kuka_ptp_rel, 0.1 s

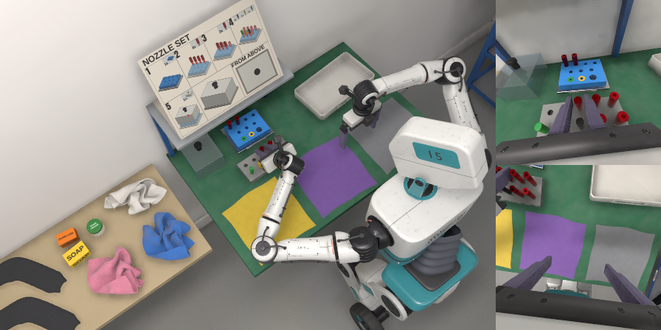R joints 128 16 -93 92 -53 97 -103, 371 -24 175, 0 0 -100, 0 -100 0, 128. L joints 77 57 -69 118 45 -76 61, 594 246 61, 77 0 -64, 0 -100 0, 28. Torso joints 196. Base. Camera -244 720 1763, 42 -20 -88, -58 -81 -9

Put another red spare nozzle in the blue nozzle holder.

L: PTP_REL {A1 -0.09, A2 0.04, A3 -0.04, A4 0.01, A5 -0.08, A6 0.09, A7 0.03}
